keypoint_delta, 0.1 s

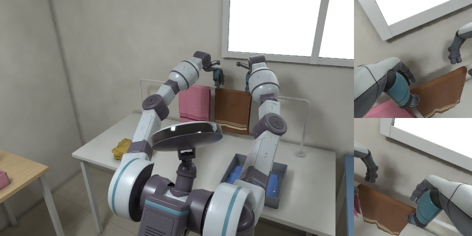R 421 604 1611, -14 97 19, 46 -11 88, 40, tips 21 27 153, 30 88 154, 5 88 155. L 254 606 1697, 24 97 -1, -46 11 -88, 39, tips 21 -28 153, 30 -88 154, 6 -88 154. Base. Camera 1816, -2 44 90, 100 4 0

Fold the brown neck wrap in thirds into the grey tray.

R503501508504500508500499499t500500500i500499500m500500500 L504500507499501499502498507t500500500i500500500m500500500 B500500500
